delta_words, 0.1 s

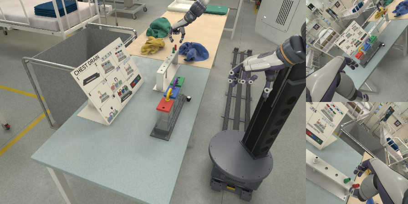R 149 518 1244, 0 100 0, -94 0 34, 38, tips 15 20 124, 23 73 125, 6 73 125, -10 40 66, -22 39 59. L 298 365 519, 0 100 0, 77 0 -64, 81, tips 15 2 125, 24 -95 125, 6 -95 126, -10 -40 66, -21 -38 59. Camera 724, 0 63 77, 100 0 0

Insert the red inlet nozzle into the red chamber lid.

R right 3 down 15 away 34 tipaway 0t500500500i500501500m500500500r500500500l500500500 L right 0 tipaway 0 close 1t500500500i500500500m500500500r500500500l501500500
